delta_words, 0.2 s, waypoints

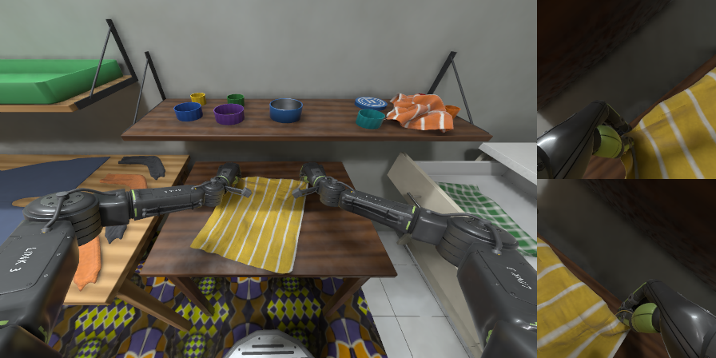R 147 504 559, -8 84 54, -14 -54 83, 0, tips 17 44 125, 23 53 126, 4 47 126, -13 47 122, -27 48 109. L -128 507 561, 8 84 53, -12 54 -83, 0, tips 13 -40 124, 22 -50 126, 4 -53 126, -13 -47 122, -28 -49 110. Base. Head -1 42. Camera 1338, 0 67 74, 100 0 0

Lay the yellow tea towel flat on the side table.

R up 2 near 2 tipaway 0 open 1t499516493i497487495m501494497r500500500l500500500 L up 2 near 2 tipaway 0t507466483i497520490m501511495r500500500 B528499500
